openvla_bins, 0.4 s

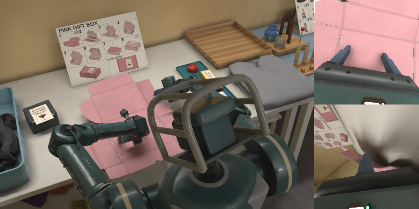R -16 -51 1634, -84 19 51, 33 92 19, 0. L -109 138 1460, -21 27 94, 91 -29 29, 90. Base. Camera 1823, -4 -77 -63

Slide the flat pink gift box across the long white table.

130 128 124 120 123 133 1 129 127 124 128 128 128 209 128 128 128
